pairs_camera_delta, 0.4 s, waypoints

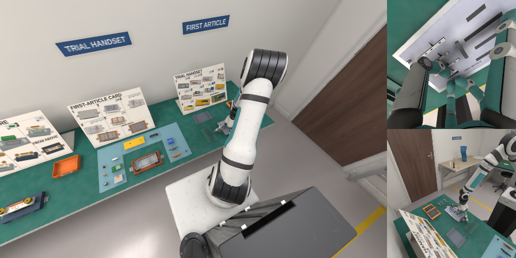R 269 7 976, 5 57 82, 42 73 -54, 14, tips 0 -15 133, 112 -36 130, 10 11 133, -10 11 132, -110 -36 132. Base. Camera 817, 0 -57 -82

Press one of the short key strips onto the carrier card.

position x=-5 y=-1 z=-4 grip=-1 thumb thumb_x=+0 thumb_y=+1 thumb_z=+0 index index_x=+2 index_y=-1 index_z=-1 middle middle_x=-1 middle_y=+1 middle_z=+0 ring ring_x=+1 ring_y=+1 ring_z=+0 little little_x=-4 little_y=-1 little_z=-4
